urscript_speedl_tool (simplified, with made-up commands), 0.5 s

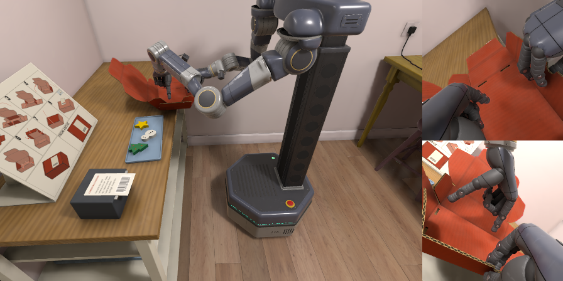R -114 518 1039, -45 89 2, -89 -45 2, 0, tips 12 39 124, 20 50 124, 6 53 125, -10 43 56, -22 42 51. L -210 495 981, 2 100 -7, 24 -7 -97, 72, tips 15 12 123, 15 -105 124, 7 -44 74, -10 -40 66, -21 -39 59. Base. Camera 1310, -1 63 78, 100 2 0

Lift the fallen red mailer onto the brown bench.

right: speedl(in_tool([0.000, 0.000, 0.000, 0.00, 0.00, 0.00]), a=5)
right: rq_move(255)
right: set_thumb([0.003, 0.000, 0.000])
right: set_index([0.001, 0.002, 0.001])
right: set_middle([0.001, -0.002, 0.000])
right: set_ring([0.000, 0.000, 0.000])
right: set_little([0.000, 0.000, 0.000])
left: speedl(in_tool([0.001, 0.006, 0.071, -0.06, 0.00, 0.00]), a=5)
left: rq_move(64)
left: set_thumb([0.000, 0.000, 0.000])
left: set_index([0.000, 0.000, 0.000])
left: set_middle([0.000, 0.000, 0.000])
left: set_ring([0.000, 0.000, 0.000])
left: set_little([0.000, 0.000, 0.000])
set_base([0.000, 0.000, 0.000])
